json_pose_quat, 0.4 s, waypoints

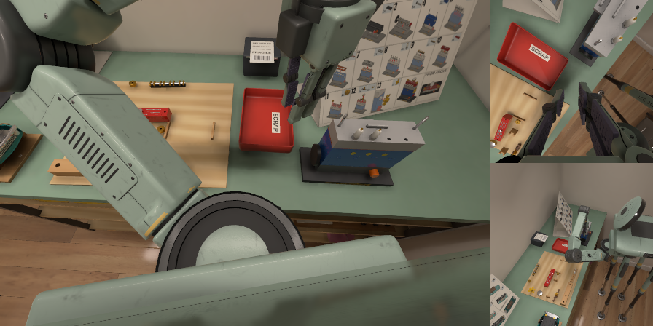R 449 -128 216, 0 -1 -100, -93 -36 0, 25. Base. Head -8 61. Camera 221 -9 450, 48 -7 -88, -15 -99 0
{"arm": {"position": [0.449, -0.128, 0.216], "rotation": [0.002, 0.824, -0.566, 0.002], "gripper": 0.025}, "base": [0.000, 0.000, 0.000], "head": [-0.146, 1.068]}

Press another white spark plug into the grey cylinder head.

{"arm": {"position": [0.473, -0.001, 0.170], "rotation": [0.000, 0.930, -0.367, -0.001]}}
